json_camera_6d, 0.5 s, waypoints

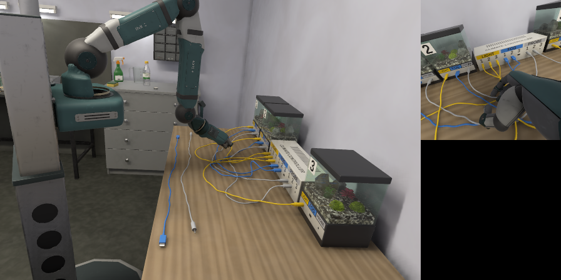R 45 13 1159, 15 37 92, 86 41 -31, 13, tips 17 27 106, 17 66 108, 6 43 74. Base. Camera 491, 8 -93 -35
{"arm": {"position": [0.045, 0.013, 1.159], "rotation": [0.493, -0.831, 0.257, 0.858, 0.414, -0.305], "gripper": 0.013, "thumb": [0.017, 0.027, 0.106], "index": [0.017, 0.066, 0.108], "middle": [0.006, 0.043, 0.074]}, "base": [0.000, 0.000, 0.000]}

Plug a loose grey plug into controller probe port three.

{"arm": {"position": [-0.062, -0.037, 1.329], "rotation": [0.007, -0.927, 0.375, 0.995, 0.044, 0.091], "gripper": 0.013, "thumb": [0.017, 0.027, 0.107], "index": [0.017, 0.066, 0.108], "middle": [0.006, 0.044, 0.074]}, "base": [0.000, 0.000, 0.000]}
